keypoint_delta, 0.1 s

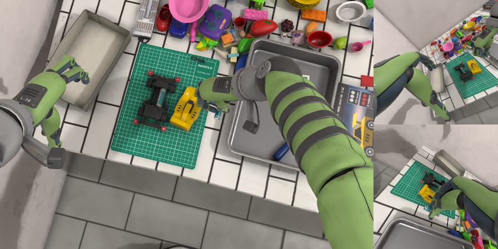R 74 838 223, 10 99 -3, -94 11 31, 12, tips 15 25 146, 23 52 144, 6 52 144. L -210 633 156, 0 100 0, -24 0 -97, 118, tips 15 27 141, 23 -110 144, 6 -110 144. Camera 1480, 0 98 21, 100 0 0

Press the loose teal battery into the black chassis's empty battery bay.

R435500521492501504514499496t500505500i499497499m500498499 L500500500500500500500500500
